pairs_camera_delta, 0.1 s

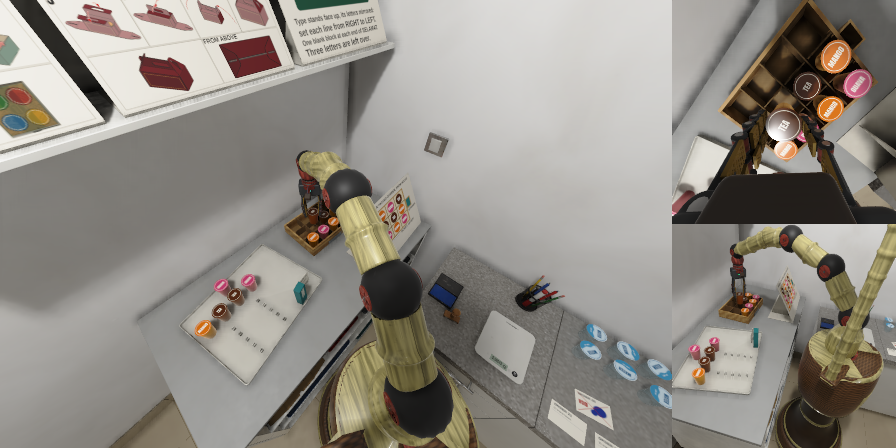R -112 -61 1077, 0 66 76, 100 -2 1, 52. Base. Camera 1752, 0 -65 -76

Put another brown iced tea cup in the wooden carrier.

position x=+1 y=+18 z=+20 grip=-9 | base forward=+0 left=+0 turn_left=+0.0
